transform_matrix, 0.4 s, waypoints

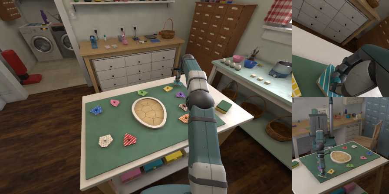R 819 -77 57, -5 -1 -100, 99 -10 -5, 10, tips 15 33 125, 24 56 126, 6 59 125. Base. Camera 25 173 574, 75 0 -66, 0 -100 0
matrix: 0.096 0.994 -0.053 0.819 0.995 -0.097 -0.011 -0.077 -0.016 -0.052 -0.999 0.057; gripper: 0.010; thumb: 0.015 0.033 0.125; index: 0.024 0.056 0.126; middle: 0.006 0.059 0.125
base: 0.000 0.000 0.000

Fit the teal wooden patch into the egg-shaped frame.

matrix: -0.440 0.893 -0.095 0.765 0.860 0.388 -0.332 -0.055 -0.259 -0.228 -0.939 0.085; gripper: 0.000; thumb: 0.015 0.036 0.124; index: 0.024 0.054 0.126; middle: 0.006 0.058 0.125
